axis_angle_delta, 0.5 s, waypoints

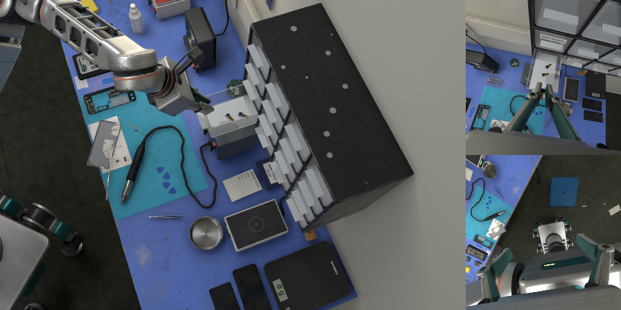R 337 59 498, 0 0 -100, 0 -100 0, 144. L 636 558 415, 35 34 -87, 71 -71 0, 11. Camera 842 144 1339, -10 33 -94, 91 40 5

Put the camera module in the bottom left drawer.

right position: 0.0 0.0 0.0; gripper: 14.4
left position: 2.9 2.9 -4.7; rotation: 0.17 -0.02 -0.99 3.6; gripper: 0.9
